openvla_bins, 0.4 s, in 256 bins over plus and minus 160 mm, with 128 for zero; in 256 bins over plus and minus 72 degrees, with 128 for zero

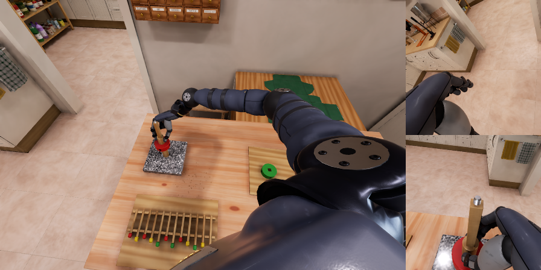R -177 12 746, -17 90 41, -94 -27 20, 21, tips 15 28 124, 24 64 125, 6 65 125, -10 43 56, -22 41 51. L -572 104 251, 0 60 80, 58 65 -49, 96, tips 15 12 123, 21 -106 124, 4 -106 125, -13 -107 122, -28 -104 102. Base. Head -35 53. Camera 769, 0 -60 -80

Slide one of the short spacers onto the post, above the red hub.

130 123 127 128 128 128 73 127 111 132 129 139 130 128 137 130 128 128 128 128 128 128 128 128 128 128 128 128 255 128 128 128 128 128 128 128 128 128 128 128 128 128 128 128 128 128 128 128 128
